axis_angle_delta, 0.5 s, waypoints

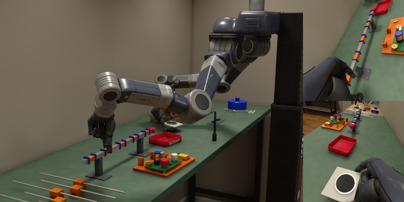R 465 -116 40, -48 6 -87, 12 99 0, 50, tips 15 2 124, 15 90 126, 6 45 63, -10 43 56, -22 42 51. L 332 611 136, 0 0 -100, -71 71 0, 23, tips 16 -20 125, 16 -74 126, 6 -43 74, -10 -41 66, -21 -39 59. Base. Camera -404 1689 533, 46 -87 -19, -88 -47 1

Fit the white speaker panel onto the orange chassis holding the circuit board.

right position: -0.6 2.6 2.8; rotation: -0.09 -1.00 0.03 16.1; gripper: 3.5; thumb: 0.2 3.2 -0.3; index: 0.2 -3.0 -0.3; middle: 0.0 0.0 0.0; ring: 0.0 0.1 0.0; little: 0.0 0.0 0.0
left position: 0.0 0.0 0.0; gripper: 2.3; thumb: 0.0 0.0 0.0; index: 0.0 0.0 0.0; middle: 0.0 0.0 0.0; ring: 0.0 0.0 -0.1; little: 0.0 0.0 0.0
base: 0.0 0.0 0.0
